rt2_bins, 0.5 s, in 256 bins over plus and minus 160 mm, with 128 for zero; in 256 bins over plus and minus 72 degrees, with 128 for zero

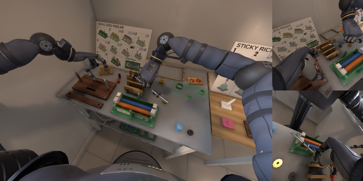R 463 -16 137, 3 4 -100, -84 54 0, 0, tips 15 35 124, 17 51 125, 6 45 63, -10 43 56, -22 42 50. L 484 228 193, -17 -39 -91, -91 42 0, 64, tips 15 -7 124, 24 -86 125, 7 -86 126, -10 -40 66, -22 -39 59. Base. Head 6 52. Camera 125 8 542, 61 7 -79, 11 -99 0

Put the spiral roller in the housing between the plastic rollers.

0 87 152 124 127 127 180 254 128 128 128 128 128 128 128 128 128 128 128 128 128 128 128 128 128 128 128 128 128 83 128 128 128 128 128 128 128 128 128 128 128 128 128 128 128 128 128 128 128 128
